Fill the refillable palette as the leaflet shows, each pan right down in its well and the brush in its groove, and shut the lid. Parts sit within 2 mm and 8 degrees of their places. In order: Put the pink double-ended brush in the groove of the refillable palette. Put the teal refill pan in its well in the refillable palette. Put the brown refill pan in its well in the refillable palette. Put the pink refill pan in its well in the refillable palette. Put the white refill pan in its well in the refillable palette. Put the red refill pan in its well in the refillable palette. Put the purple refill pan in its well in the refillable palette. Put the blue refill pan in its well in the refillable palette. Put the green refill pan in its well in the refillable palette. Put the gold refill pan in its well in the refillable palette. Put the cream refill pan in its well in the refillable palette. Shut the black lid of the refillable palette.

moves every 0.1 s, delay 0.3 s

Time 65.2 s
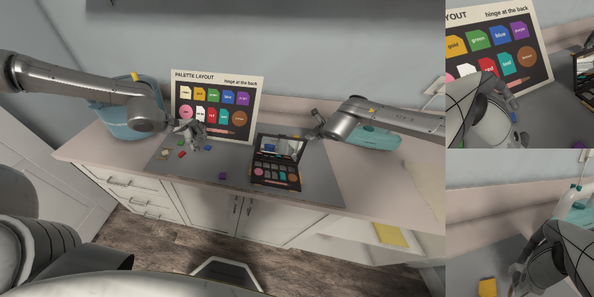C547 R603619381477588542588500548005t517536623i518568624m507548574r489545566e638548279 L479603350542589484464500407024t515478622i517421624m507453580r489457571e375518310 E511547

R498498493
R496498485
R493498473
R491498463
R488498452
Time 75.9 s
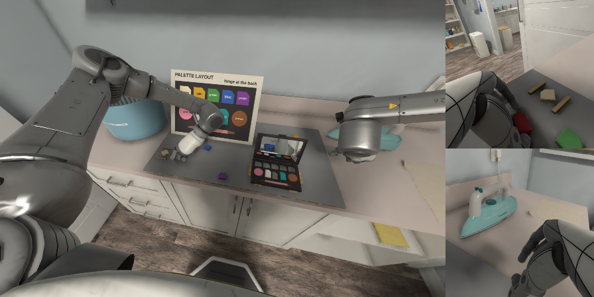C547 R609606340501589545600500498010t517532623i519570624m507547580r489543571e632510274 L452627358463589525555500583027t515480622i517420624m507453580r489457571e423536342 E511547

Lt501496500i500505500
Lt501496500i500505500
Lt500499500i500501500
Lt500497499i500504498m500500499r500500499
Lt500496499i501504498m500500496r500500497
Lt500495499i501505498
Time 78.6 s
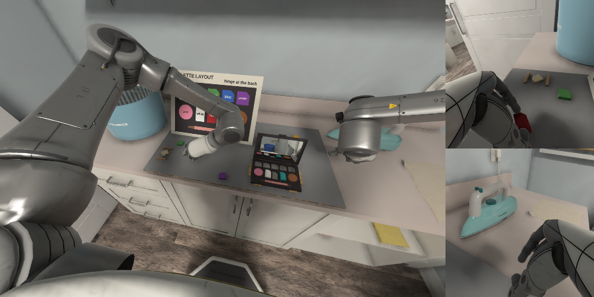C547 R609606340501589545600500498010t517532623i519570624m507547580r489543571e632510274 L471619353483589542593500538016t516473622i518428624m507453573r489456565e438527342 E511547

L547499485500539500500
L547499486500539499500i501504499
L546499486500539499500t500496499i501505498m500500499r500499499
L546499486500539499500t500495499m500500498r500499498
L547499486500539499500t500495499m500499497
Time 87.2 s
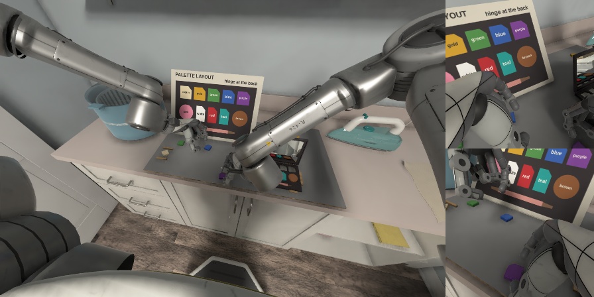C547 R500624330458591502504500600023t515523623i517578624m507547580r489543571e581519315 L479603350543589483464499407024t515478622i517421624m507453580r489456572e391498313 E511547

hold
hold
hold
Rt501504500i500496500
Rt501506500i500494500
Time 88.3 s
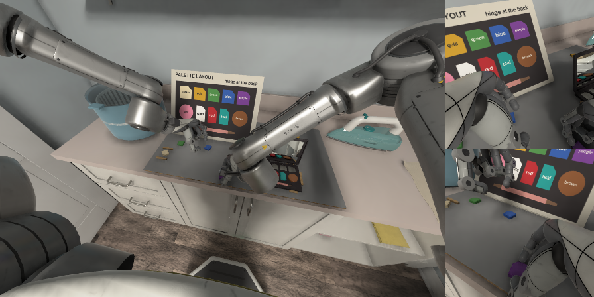C547 R498627330458591501504500600013t516530623i518571624m507547580r489543571e580523317 L479603350543589483464499407024t515478622i517421624m507453580r489456572e391498313 E511547

Rt501506498i501495497m500500496r500500497
hold
R502498499500501500500m500500497r500500497
R505495499500502500500t500504499i500497499m500500497r500500497
R509492499500505500500m500500497r500501497
R515489499500509500500
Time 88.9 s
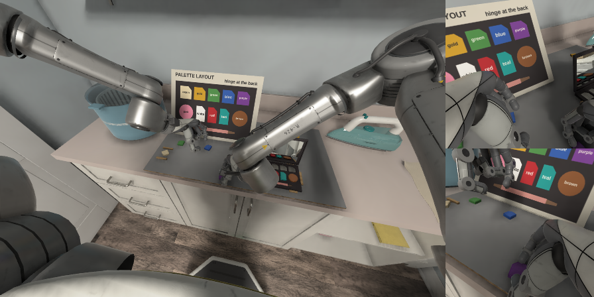C547 R498627330458591501504500600010t517532622i518569624m507547576r489543568e580522317 L479603350543589483464499407024t515478622i517421624m507453580r489456572e391498313 E511547

R522489500500514500500r500501499e507493496
R528490501500520499500
R532492501500524499500
R533493500500526500500
R530493501501524500500t500504499
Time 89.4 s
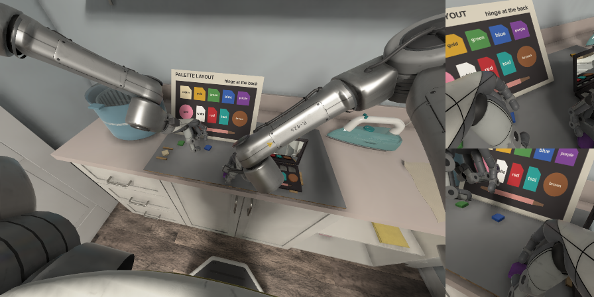C547 R506623331458590508520500598010t517532622i518569624m507547573r489544565e583519315 L479603350543589483464499407024t515478622i517421624m507453580r489456572e391499313 E511547

R523494500500519499500t501505499i501496499m500500499r500500499
R515496500500512499500i501495498r500501499
Rt500506498m500500498r500501498
Rt500505498
R501500499t500504499i500496499
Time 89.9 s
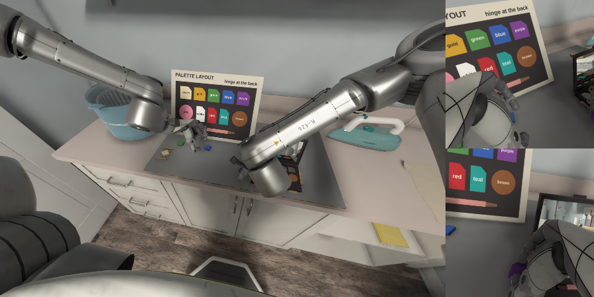C547 R519619332464591522553500585010t517532622i518569624m507547573r489545565e587521314 L479603350543589483464499407024t515478622i517421624m507453580r489456572e391499313 E511547

Rm500500501r500500501
R501499498500501500500m500500502r500499502
R502499498
R507499499500505500500
R515499500500510500500
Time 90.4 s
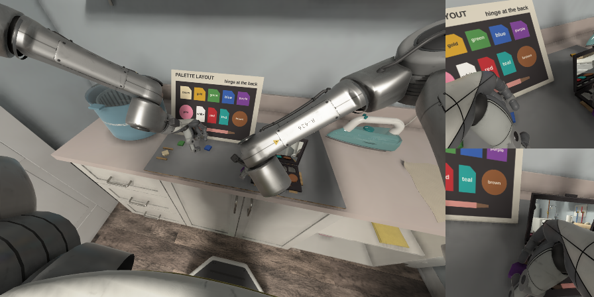C547 R521619332465591524557500582010t517532623i518569624m507547571r489545563e587521314 L479603350543589483464499407024t515478622i517421624m507453580r489456572e391499313 E511547

R528499501500518500500e508502497
R540500502500525500500
R551500503500533500500
R558500504500539499500
R561500504500541499500i501495498
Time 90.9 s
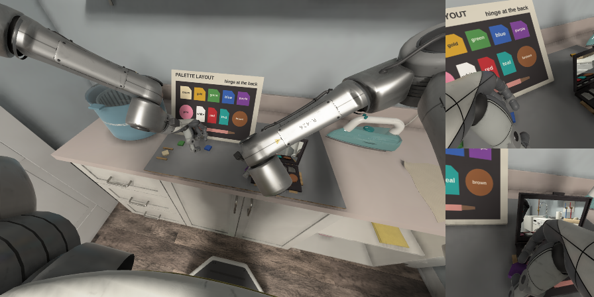C547 R527619333469591528568500573010t517532623i518569624m507547573r489545565e589521314 L479603350543589483464499407024t515478622i517421624m507453580r489456572e391499313 E511547

R559501504500541499500t500505499r500500499
R552503503500537499500t500506498i501494498m500500499r500501499
R543505503500532499500t500506498m500500498r500501498
R530505502500523499500t500506498e508508497
R518504501500515499500t500506498m500501498
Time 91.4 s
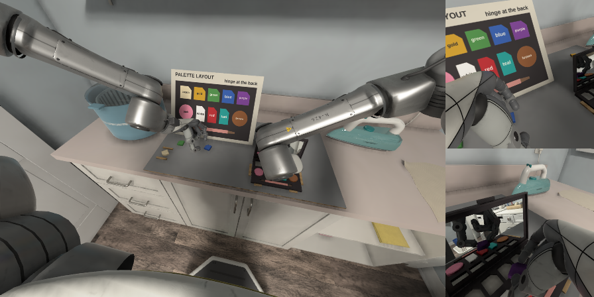C547 R556619336492591541599501517010t517532623i518569624m507547573r489545565e601525309 L479603350543589483464499407024t515478622i517421624m507453580r489456572e391498312 E511547

R508502500501508500500t500505499r500500499
R503501499500503500500t500504499i501496498m500500501r500500501
Rt500504499
R500499499m500499502r500499502
R500500499501500499500t500504499m500500502
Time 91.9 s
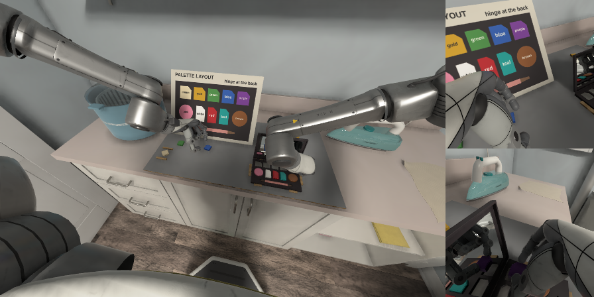C547 R570621337508591541598500480010t517532623i518569624m507548570r489545563e606529307 L479603350543589483464499407024t515478622i517421624m507453580r489456572e391498312 E511547

R500503500506500492500e483503511
R501506501511499486500e462501520
R500507501509499489500e466502517
R499505500
R498503498501500499500
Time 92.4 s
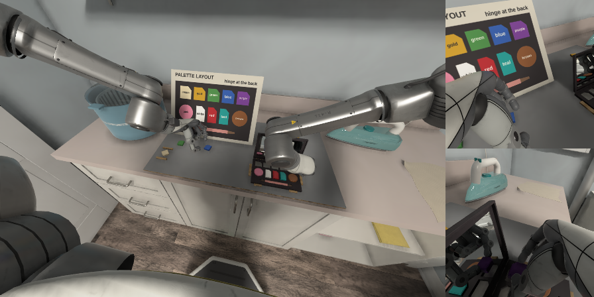C547 R570622337512589544598497480010t517532623i518569624m507548573r489545564e603530309 L479603350543589483464499407024t515478622i517421624m507453580r489456572e391498313 E511547

R498502496e492498503
R498501496499500502500e494493501
R500501498498500505500e502490497
R502501499497500507500
R503502500497500508500
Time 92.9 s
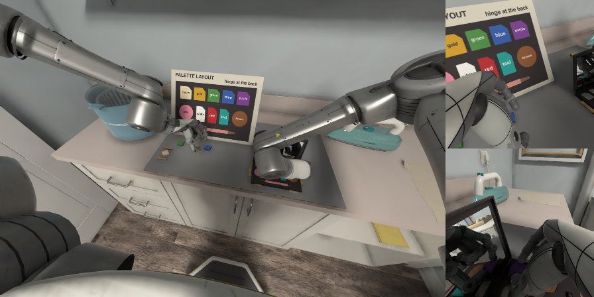C547 R570625338520584551597489480010t517532623i518569624m507548573r489545564e594530314 L479603350543589483464499407024t515478622i517421624m507453580r489456572e391498313 E511547

R502501500498500506500
hold
hold
hold
Rt500502499i500498499
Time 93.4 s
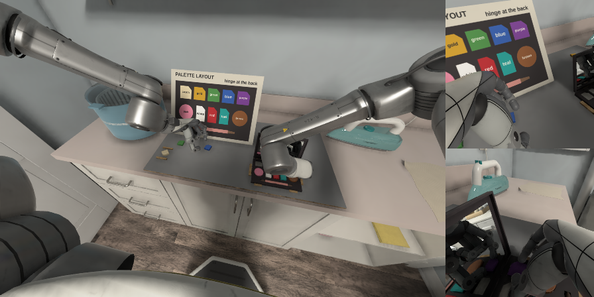C547 R570625338511587548598498480010t517533623i518570624m507548573r489545564e598526311 L479603350543589483464499407024t515478622i517421624m507453580r489456572e391498313 E511547

Rt500499500i500499500
Ri500501500
Rt500499500
Rt500498500i500502500
R501499499i500502500
Rt499493500i499506500
Rt499493500i499504500m500499503r500499503
Rt499495500m500499505r500499505
Rm500500505r500499505
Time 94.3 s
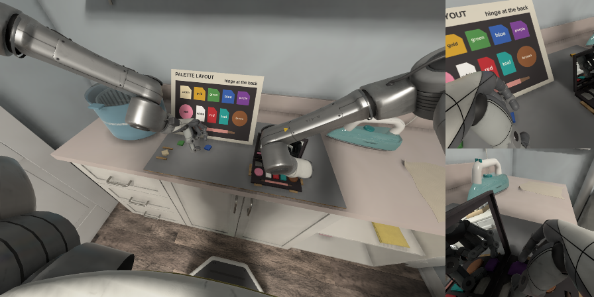C547 R570625338511587547598498481012t516531622i518572624m507548573r489545564e598526311 L479603350543589483464499407024t515478622i517421624m507453580r489456572e391498312 E511547

Rt500501500m500500504r500500504 Le498505502
Le491510501
Le485517500
Le484521500
Le483524499
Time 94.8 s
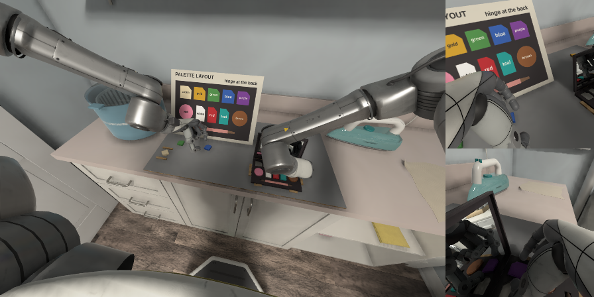C547 R570625338511587547598498481020t516525622i517576624m507547579r489543570e598526311 L479603350543589483464499407024t515478622i517421624m507453580r489456572e389500312 E511547

Le483526499
Le482528498
Le483529498
Le485529498
Le486529498
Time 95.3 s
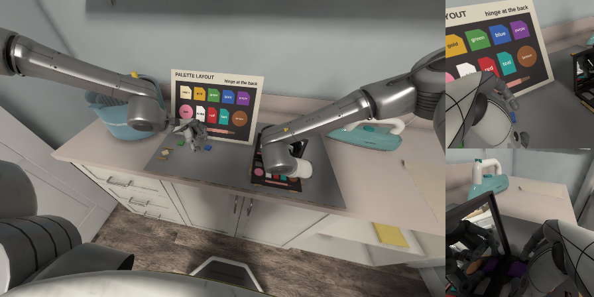C547 R570626338511587547598498481019t516526622i517576624m507547580r489544571e598527311 L479603350542589483464499407024t515478622i517421624m507453580r489456572e382509311 E511547

Le487529498
Le489529498
Le490529498
Le491530498
Le492529498
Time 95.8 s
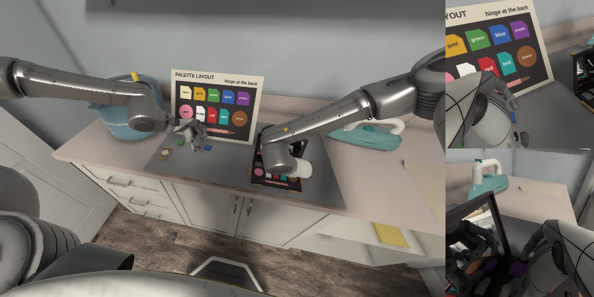C547 R570626338511587547598498481019t516526622i517576624m507547580r489544571e598527311 L479603350542589483464499407024t515478622i517421624m507453580r489456572e373524309 E511547

Le493531498
Le494532498
Le495534498
Le496535499
R500499499499500501500e498500501 L499499499e497530497
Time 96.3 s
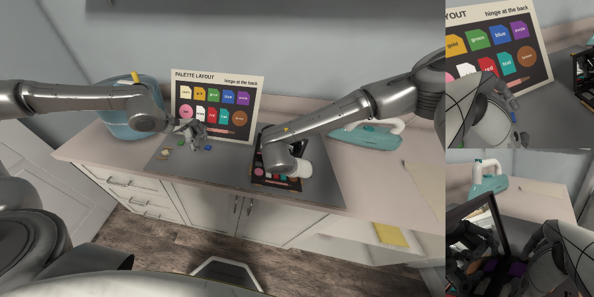C547 R570625338511587547598498481019t516526622i517576624m507547580r489544571e598526311 L479603350543589483464499407024t515478622i517421624m507453580r489456572e368537307 E511547

R500496499496501502500 L494498500e495516494
R499493499494500503500 L486496502
R495488499496498502500 L477493503
R487487498498495501500 L470491505
R475487497500491500500 L466490505
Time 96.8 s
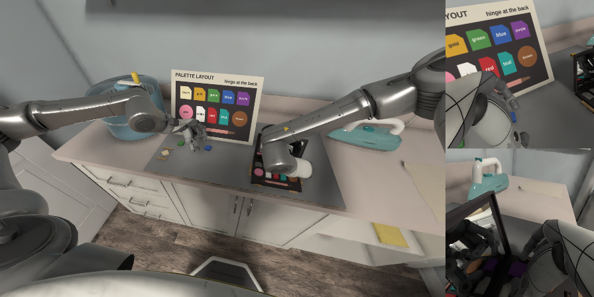C547 R570625338510589545598499480019t516526622i517576624m507547580r489544571e599526311 L478603350543589483464499407024t515478622i517421624m507453580r489456572e366552305 E511547

R463490497500487500500 L469491505
R451493498501482500500 L477493504
R444497497501480500500 L487496502
R441499497501478501500 L495498501
R441500497500478501500e456499511
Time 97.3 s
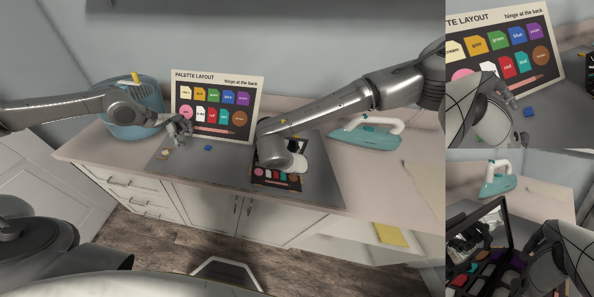C547 R560619337504590543600500492019t516526622i517576624m507547580r489544571e594521312 L463599353543589483465500406024t515478622i517421624m507453580r489456572e358544293 E511547

R441499498500478501500
R442499501501477501500
R445499509501476501500
R449499519501474501500
R454499530500473501500
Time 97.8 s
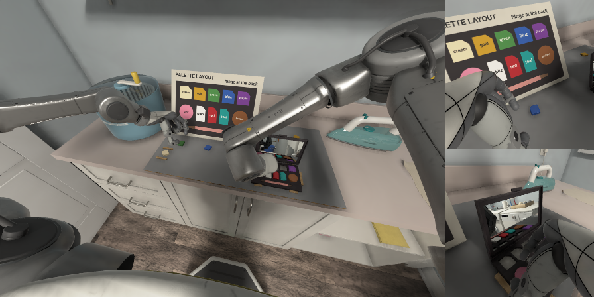C547 R530619337488590541596500529019t516526622i517576624m507547580r489544571e573521318 L460598354543589483464499407024t515478622i517421624m507453580r489456572e358543291 E511547

R458499538500472501500
R460499544501471502500
R463499544501472502500e501501500
R469499539501475502500
R475500531501480502500
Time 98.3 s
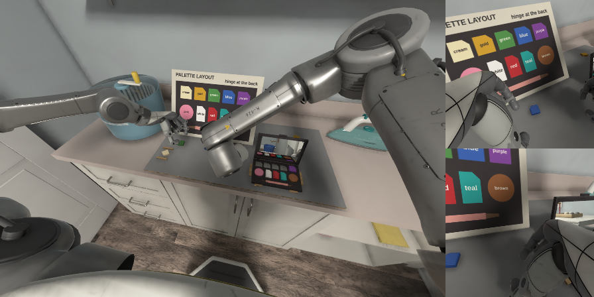C547 R501620350469590530570500571019t516526622i517576624m507547580r489544571e562520319 L460598354543589483464499407024t515478622i517421624m507453580r489456572e358543291 E511547

R484501521501487502500
R492501513501492502500
R498499506501496501500
hold
hold
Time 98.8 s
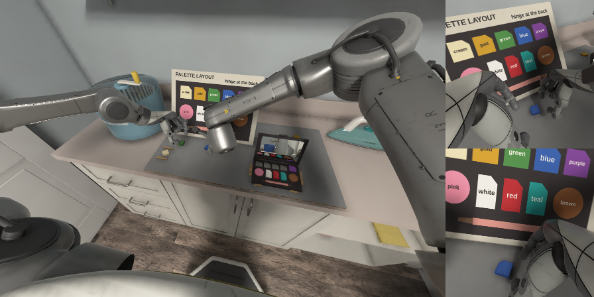C547 R486620365460590518542500591019t516526622i517576624m507547580r489544571e562522319 L460598354543589483464499407024t515478622i517421624m507453580r489456572e358543291 E511547

hold
R499502500t500497500i500502500
R497506501500501500500
R494509503500502500500
R492510504
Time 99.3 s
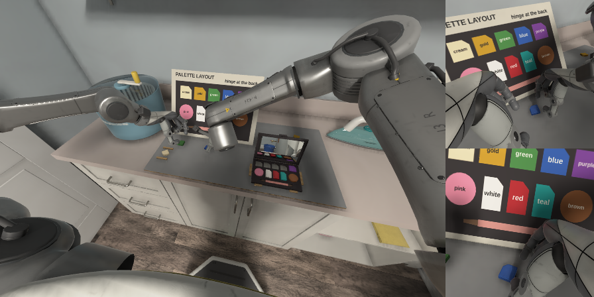C547 R485620366459589517539500592019t516526622i517576624m507547580r489544571e562522319 L460598354543589483464499407024t515478622i517421624m507453580r489456572e358543291 E511547

R494510503
R496508501
R498505500 L501498498
R499503499
R500502499
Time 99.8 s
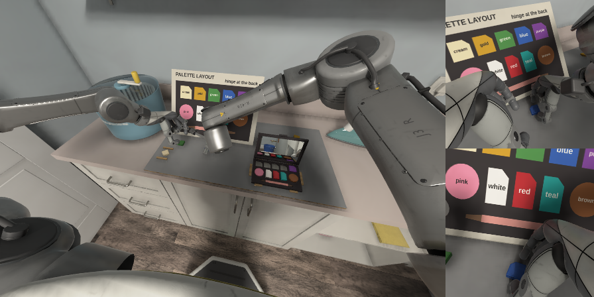C547 R482625368459589518541500591022t515523622i517577624m507547580r489544571e559527320 L460598354543589483464499407024t515478622i517421624m507453580r489456572e358543291 E511547

hold
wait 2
Rt501504500i500496500
Rt501505500i500495500
Rt501505500i500495500
Rt501505500i501495500
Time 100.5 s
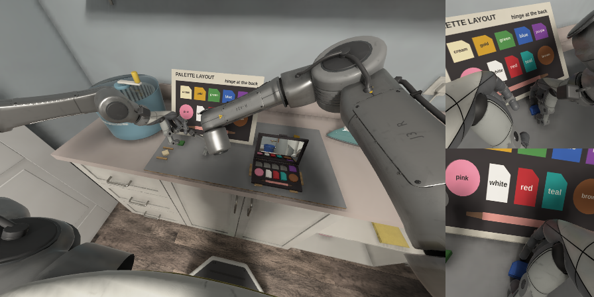C547 R481627369459589518541500591023t515523622i517577624m507547580r489544571e558529320 L460598354543589483464499407024t515478622i517421624m507453580r489456572e358543291 E511547

Rt501505500i501495500
Rt501505500i501495500
Rt500501500i500499500
Rt500503499i500496498m500500499r500500499
Rt500504499m500500497r500500497
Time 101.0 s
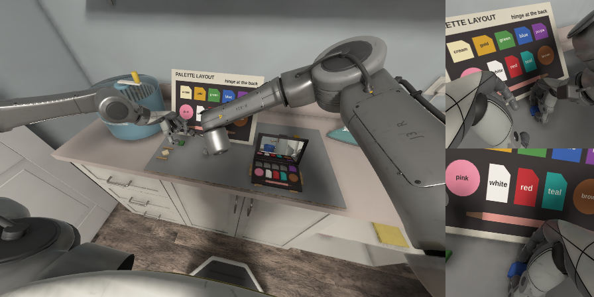C547 R481627369459589518541500591012t516530622i518570624m507547580r489544571e558529321 L460598354543589483464499407024t515478622i517421624m507453580r489456572e358543291 E511547

Rt501505499i501494498m500500496
R501498498r500500497
R502496497500501500500m500500497r500500497
R504492495500502500500m500500497r500500497
R506489493500503500500t500504499i500497499m500500497r500501497
R509487490500505500500m500501498
R513487487500507500500
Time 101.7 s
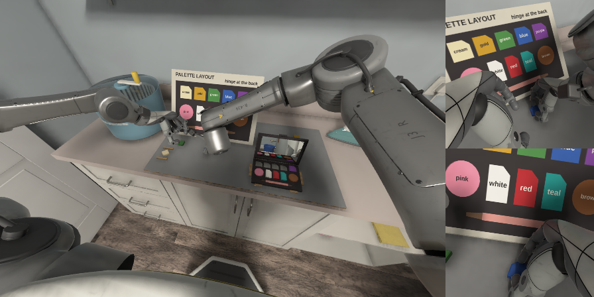C547 R482626368459589518541500591010t516531622i518568624m507547576r489544567e558528320 L460598354543589483464499407024t515478622i517421624m507453580r489456572e358543291 E511547

R514488486500508500500t500503499
R511491488500507500500
R507494492
R503497496500502500500r500500501
Rm500500501
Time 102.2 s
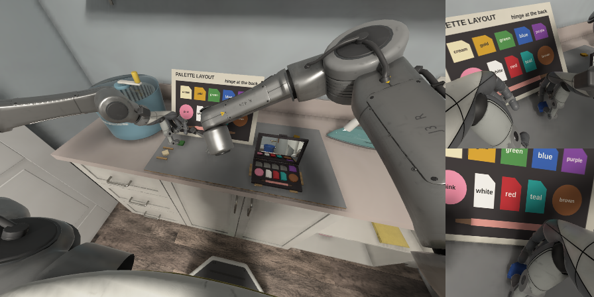C547 R487621364461589522550500587011t516531622i518569624m507548572r489545564e560523319 L460598354543589483464499407024t515478622i517421624m507453580r489456572e358543291 E511547

hold
hold
R506499494500503500500
R511498488500507500500
R520498479500512500500
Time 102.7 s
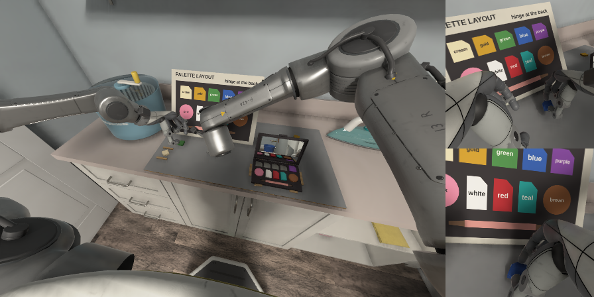C547 R488619362462589524553500585011t516531622i518569624m507548573r489545565e560522319 L460598354543589483464499407024t515478622i517421624m507453580r489456572e358543291 E511547

R527498471500518499500
R535499462500523499500
R539500458500527499500t500505499i501496499e499501501
R544500460500528499500m500500499r500500499e502503501
R547500466500528499500t500506498i501495498m500500498r500501498e508505501
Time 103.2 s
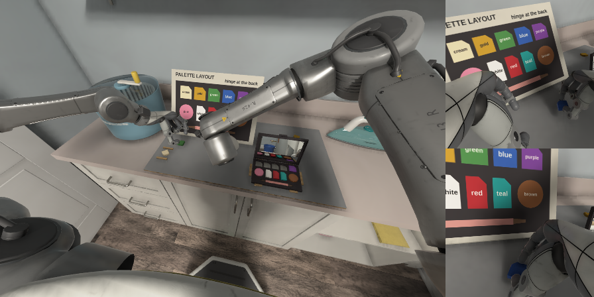C547 R497619353467589531569500572011t516531622i518569624m507548573r489545565e561521319 L460598354543589483464499407024t515478622i517421624m507453580r489456572e358543291 E511547

R551500476500527499500t500506498i501494497
R555500485500526499500t500506498m500500498r500501498
R558500494499525499500t500506499i501494498
R560501499499524500500t500506498
R561501502499523499500
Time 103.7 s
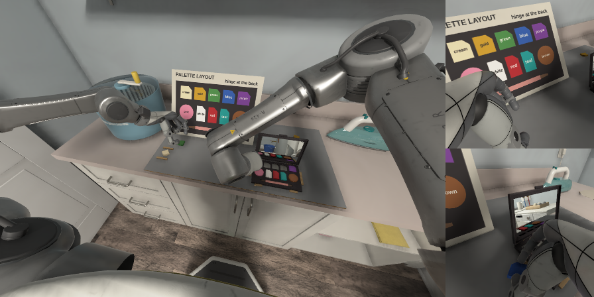C547 R521619338485589543594500533010t517532622i518569624m507548571r489546563e566522319 L460598354543589483464499407024t515478622i517421624m507453580r489456572e358543291 E511547

R560501502500522499500
R552502502500519499500t500505499
R542504502500516500500t500505499i500495498
R529505501500511500500t500504499m500500501r500499501
R518504500500507499500t500504499i500496498m500500502r500499502
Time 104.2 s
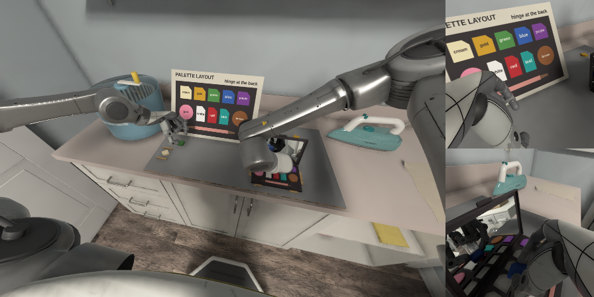C547 R552619338503589545600500493010t517532622i518569624m507548570r489546562e586523315 L460598354543589483464499407024t515478622i517421624m507453580r489456572e357543291 E511547

R508502499t500504499
Rt500504499r500500502
hold
hold
R501504500507500494500
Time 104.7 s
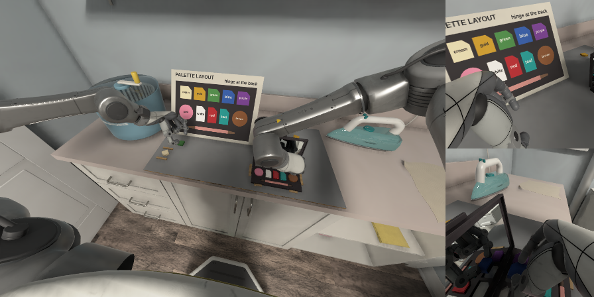C547 R562622339510589544598500479010t517532623i518569624m507548572r489545564e595525312 L460598354543589483464499407024t515478622i517421624m507453580r489456572e357543290 E511547

R501507501513500488500e467512515
R499508500511500490500
R498506499
R499504497
R498502496
R498501496500500502500
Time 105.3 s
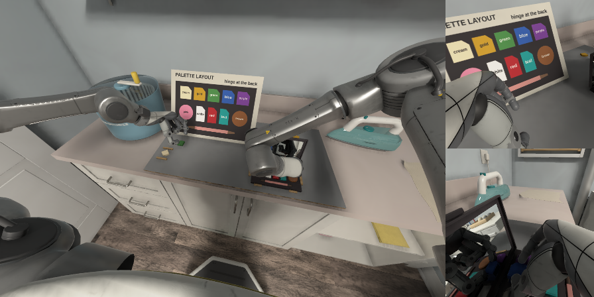C547 R563624340519582554597491479010t517532623i518569624m507548572r489545565e586529316 L460598354543589483464499407024t515478622i517421624m507453580r489456572e357543290 E511547

R499500498499500503500
R501500499499500504500
R502500500499500505500
R502500500499500504500
hold
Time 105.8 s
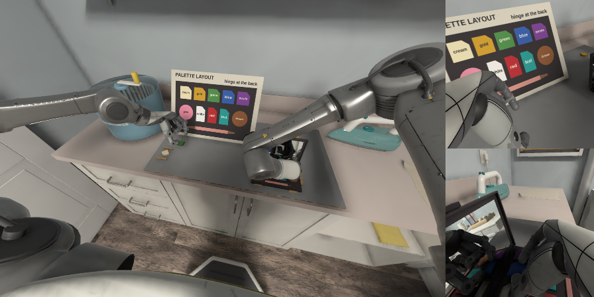C547 R562625339518582554597493479010t517532623i518569624m507548572r489545565e586530317 L460598354543589483464499407024t515478622i517421624m507453580r489456572e357543291 E511547

hold
Rt500503499i501497499m500500501
Rt500501500i500499500
Rt500499500i500501500m500500499
Rm500500499
Rt500498500i500502500
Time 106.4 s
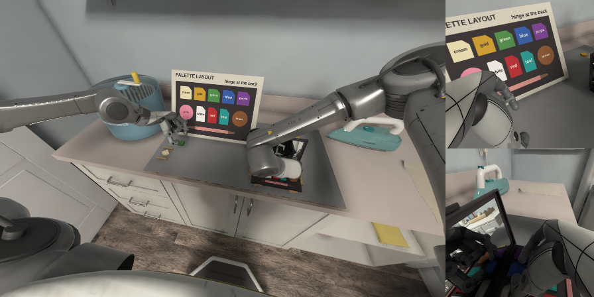C547 R562625340514584553598497479010t517532623i518569624m507548573r489545565e589529315 L460598354543589483464499407024t515478622i517421624m507453580r489456572e357543291 E511547

hold
Rt499498500i499503500
hold
R501500498499500501500i499503501 L501498499
R502498499494500503500i499503501 L500493499501498500500
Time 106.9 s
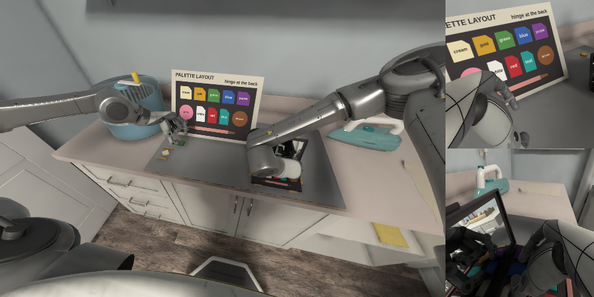C547 R562625340514584553598497479013t516530623i518571623m507548572r489545565e589529315 L460598354543589483464499407024t515478622i517421624m507453580r489456572e357543291 E511547

R501494499490499506500 L500486498501495500500
R497490499492499505500i499503501 L499475498500491500500
R491487498i500501500m500500502r500500501 L498465498500488501500
R479487498i500499500m500499505r500499504 L496455499500485501500
R466489497i500498499m500499506r500499505 L494449499500482500500
R454493496m500500505r500499504 L489452500500480500500
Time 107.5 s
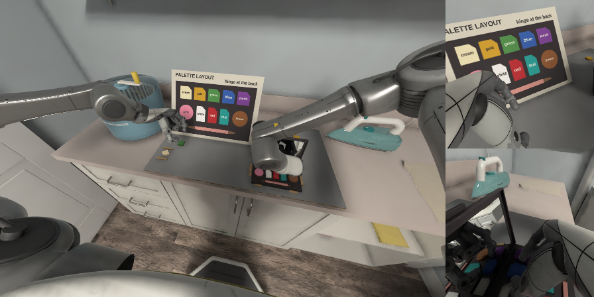C547 R561624339509589545598500480015t516529623i517574624m507548572r489545565e593526313 L459593354544589487471500404024t515478622i517421624m507453580r489456572e357539289 E511547

R446496495 L482459501500479500500
R442498495m500500502r500500501e448509513 L472471503500477500500
R440499495r500500501e438497508 L464481505500475500500
R441500498500496501500e440495504 L456490506500473501500
R443499503500491501500 L451497507500473501500
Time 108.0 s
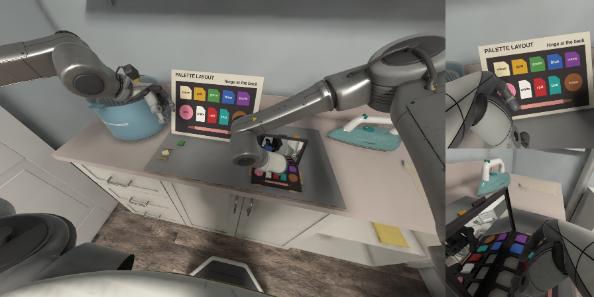C547 R543619338509589544598500480014t516529623i518573623m507547579r489544570e578527318 L454571355546589501503500400024t515478622i517421624m507453580r489456572e357527284 E511547

R447499511500483501500 L451503507500474501500
R449500518500476501500 L454509507499477501500
R451500525500469501500e478502498 L458517507500482501500
R452499530501464501500 L462526506500488501500
R452499532501462501500 L470531504500493501500
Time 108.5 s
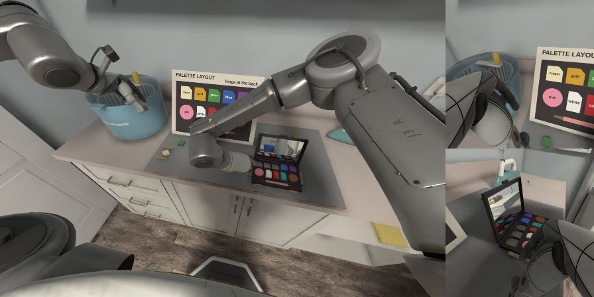C547 R513619339504589545600500491014t516529623i518573623m507547580r489544571e551527320 L432566360541589521547500412024t515478622i517421624m507453580r489456572e356519271 E511547

R452498533501461501500 L478530503
R452498533501461502500 L485524501
R453498534501461502500 L491516500
R453498534501461502500 L496507499
R454498533501462502500
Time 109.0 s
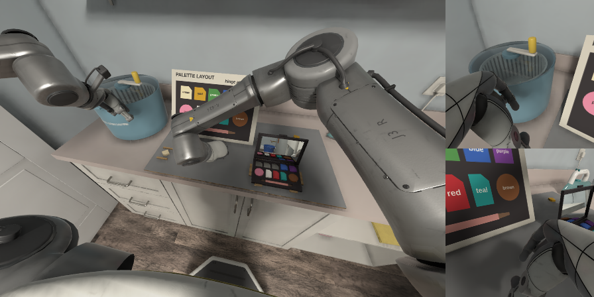C547 R486620354479590538587500549014t516529623i518573623m507547580r489544571e542525319 L414579363536589529563499422024t515478622i517421624m507453580r489456572e355516265 E511547

R459499530502466502500
R466500525501471502500
R477500518501479502500
R487500511501487502500
R495500505501493501500
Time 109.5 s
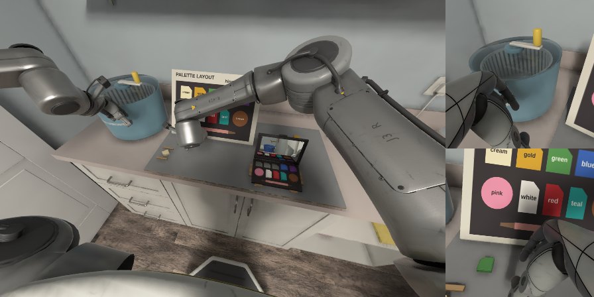C547 R461620370459590517541501591014t516529623i518573623m507547580r489544571e542529319 L411583364536589529563500423024t515478622i517421624m507453580r489456572e355516264 E511547

R500499501501497501500
hold
hold
hold
hold
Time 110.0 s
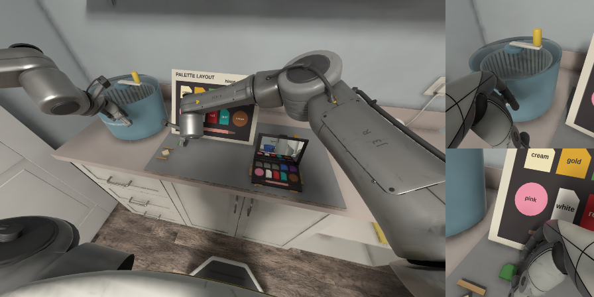C547 R453620375456589508519501598014t516529623i518573623m507547580r489544571e542534320 L411583364536589529563500422024t515478622i517421624m507453580r489456572e355516264 E511547

hold
R502499499
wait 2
R501499499
hold
R499500499t500497499i500503500
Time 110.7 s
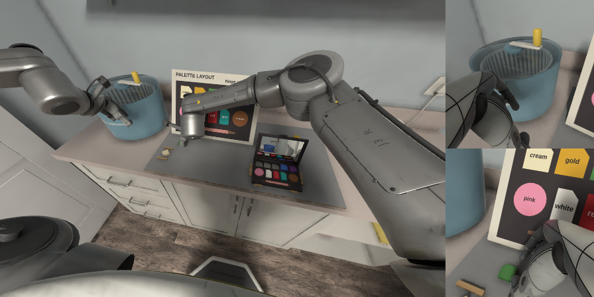C547 R453620375455589508519501598014t516529623i518573623m507547580r489544571e543534320 L411583364536589529563500422024t515478622i517421624m507453580r489456572e355516264 E511547

R497503499501501500500t499494499i499505500
R494506500t499495500
R491509501
R490509501i500501500
R493508500
R497506499
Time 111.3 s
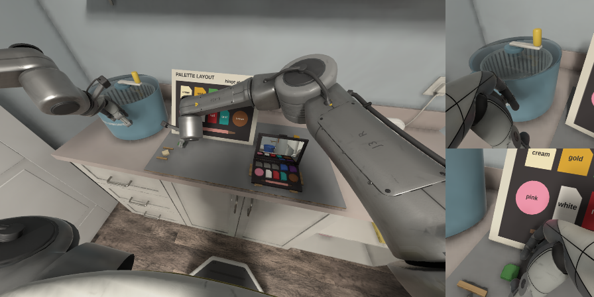C547 R451623376455589509520500598022t515524622i517577624m507547580r489544571e541535320 L411583364536589529563500422024t515478622i517421624m507453580r489456572e355516264 E511547

R499505499501501500500
R500502499
hold
L501499499
hold
